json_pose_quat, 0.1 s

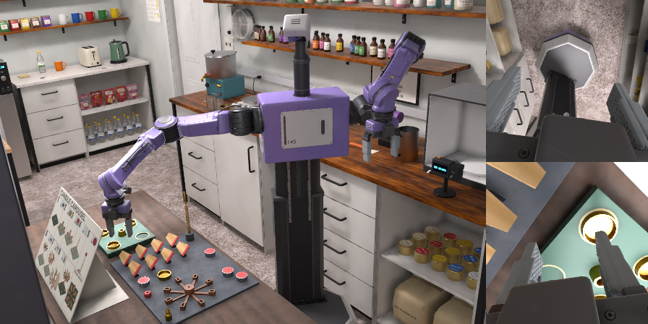R 280 -726 88, -1 0 -100, -20 -98 1, 58. L 424 183 357, 0 0 -100, 25 -97 0, 94. Base. Camera 1908 -370 987, -92 6 -38, 9 99 -7
{"right": {"position": [0.280, -0.726, 0.088], "rotation": [0.002, 0.995, -0.100, -0.004], "gripper": 0.058}, "left": {"position": [0.424, 0.183, 0.357], "rotation": [0.000, -0.992, -0.125, 0.002], "gripper": 0.094}, "base": [0.000, 0.000, 0.000]}

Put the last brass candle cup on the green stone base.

{"right": {"position": [0.332, -0.682, 0.091], "rotation": [-0.001, 0.995, -0.100, -0.003]}}
